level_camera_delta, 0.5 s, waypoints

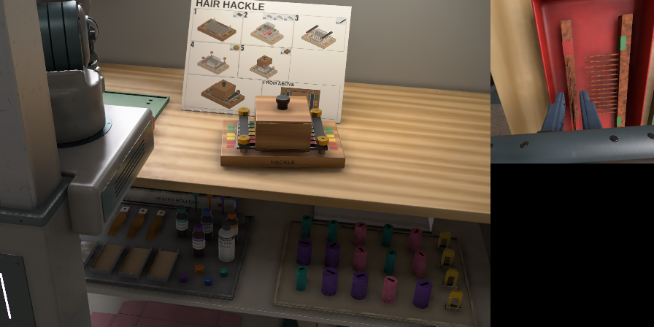R -357 662 1350, 0 100 0, 15 0 99, 20. Base. Camera 716, 1 49 87, 100 -2 0

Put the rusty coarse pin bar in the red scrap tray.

R501443500500498500500 B500500500
